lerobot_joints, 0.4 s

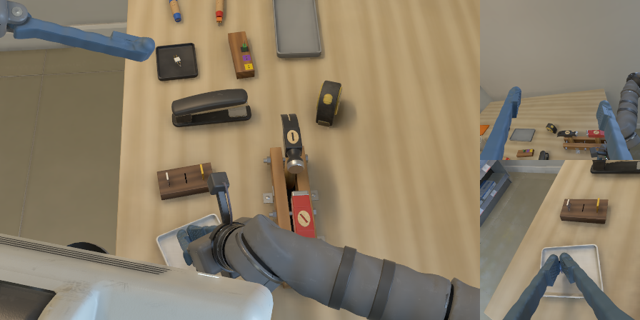R joints 57 19 -92 115 -164 65 30, 393 156 826, 25 62 -75, 85 -52 -14, 1. L joints 60 47 6 142 -123 108 -32, 390 175 1339, 65 -71 -28, -74 -51 -44, 124. Camera -23 -139 1762, 51 25 -82, 42 -91 -1
{"right_j1.pos": 57.0, "right_j2.pos": 19.1, "right_j3.pos": -92.2, "right_j4.pos": 114.8, "right_j5.pos": -164.0, "right_j6.pos": 65.0, "right_j7.pos": 29.5, "right_grip.pos": 1, "left_j1.pos": 59.9, "left_j2.pos": 46.9, "left_j3.pos": 5.8, "left_j4.pos": 141.6, "left_j5.pos": -122.5, "left_j6.pos": 108.1, "left_j7.pos": -31.5, "left_grip.pos": 100}

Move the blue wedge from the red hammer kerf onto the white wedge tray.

{"right_j1.pos": 59.6, "right_j2.pos": 18.8, "right_j3.pos": -96.3, "right_j4.pos": 113.6, "right_j5.pos": -163.8, "right_j6.pos": 61.3, "right_j7.pos": 33.9, "right_grip.pos": 0, "left_j1.pos": 60.0, "left_j2.pos": 46.9, "left_j3.pos": 5.8, "left_j4.pos": 141.6, "left_j5.pos": -122.5, "left_j6.pos": 108.1, "left_j7.pos": -31.5, "left_grip.pos": 100}
